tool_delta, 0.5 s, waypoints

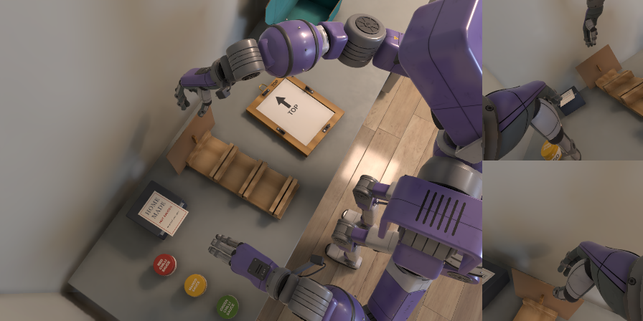R -138 773 431, -20 94 -28, -87 -3 50, 30, tips 15 24 125, 23 70 125, 7 69 125, -10 40 66. L -25 851 79, -36 91 21, 78 42 -46, 96, tips 15 12 123, 21 -106 124, 4 -106 125, -13 -107 122. Base. Camera 1806, -2 94 35, 100 2 0

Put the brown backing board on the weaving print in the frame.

R498501520499500502496t500504500i500498500m500498500r500501500 L500500500500500500500 B500500500
